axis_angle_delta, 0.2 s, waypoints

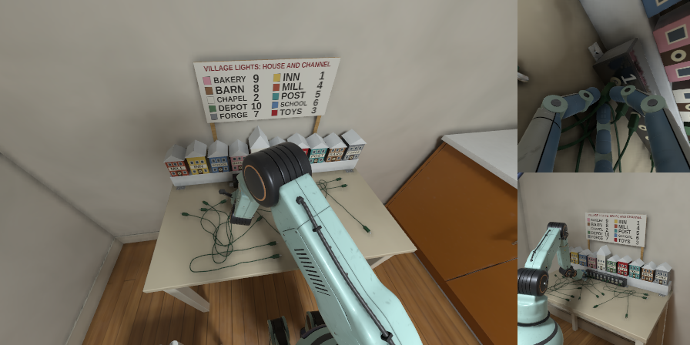R 605 210 822, 86 -2 -51, 24 -87 42, 14, tips 0 -14 148, 14 9 148, -13 7 147. Base. Camera 54 198 1503, 69 -10 -71, -14 -99 0

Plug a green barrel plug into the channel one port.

position: 0.1 0.0 -0.1; gripper: 1.1; thumb: 0.0 0.0 -0.1; index: 0.0 0.0 -0.1; middle: 0.5 -0.3 0.0
base: 0.0 0.0 0.0
